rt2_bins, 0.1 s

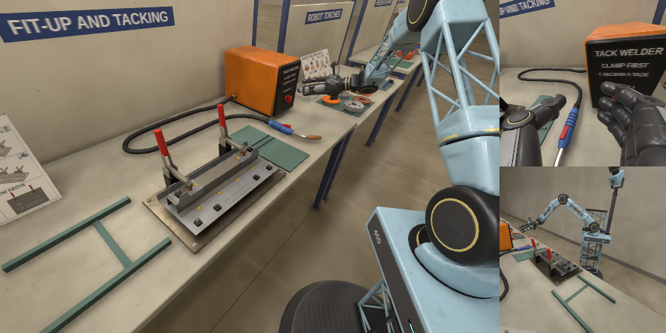R 292 -841 1022, 90 -31 -31, -37 -91 -17, 59, tips 0 -42 176, 30 40 178, 0 40 178, -30 40 178. Base. Camera 472 284 1433, 4 -77 -64, -99 -10 5

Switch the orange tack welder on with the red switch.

0 127 113 114 118 122 120 154 128 127 128 128 128 128 128 128 128 128 128 128 128 128 128
